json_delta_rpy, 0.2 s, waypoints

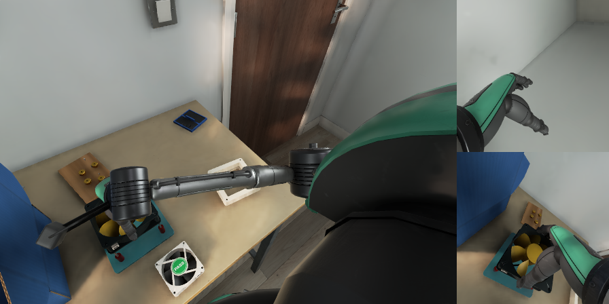R 401 -18 100, 1 8 -100, 100 5 2, 96, tips 16 -14 121, 22 114 120, 4 113 122, -12 113 118, -27 105 102. L 407 436 742, 99 -7 14, -3 -96 -27, 96, tips 15 12 123, 21 -106 124, 4 -106 125, -13 -107 122, -28 -104 102. Base. Head -39 46. Camera 89 -50 567, 50 -44 -75, -63 -78 4

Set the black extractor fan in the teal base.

{"right": {"position": {"x": -0.9, "y": -0.7, "z": -14.2}, "rotation": {"roll": -0.3, "pitch": 0.4, "yaw": 0.4}, "thumb": {"thumb_x": -6.9, "thumb_y": 28.2, "thumb_z": 3.1}, "index": {"index_x": -1.4, "index_y": -23.2, "index_z": 5.8}, "middle": {"middle_x": 1.4, "middle_y": -14.9, "middle_z": 2.0}, "ring": {"ring_x": 0.9, "ring_y": -7.1, "ring_z": 2.2}, "little": {"little_x": 0.1, "little_y": -0.3, "little_z": 0.3}}, "left": {"position": {"x": -1.2, "y": -0.3, "z": 0.4}, "rotation": {"roll": 0.2, "pitch": -0.3, "yaw": 0.1}}, "base": {"forward": -0.6, "left": 0.1, "turn_left": 0.0}}
